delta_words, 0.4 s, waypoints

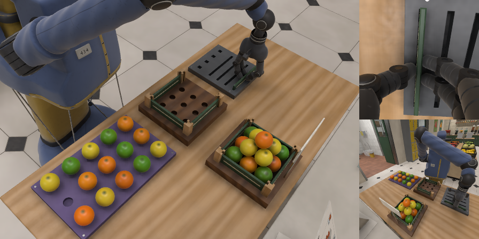R 349 914 1006, 0 100 0, -77 0 64, 5, tips 0 -15 177, 15 13 179, -15 13 178. Base. Camera 945, 6 77 63, 100 -8 0

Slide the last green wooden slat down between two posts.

R up 8 close 5t500513494i500490495m500492496 B500500500
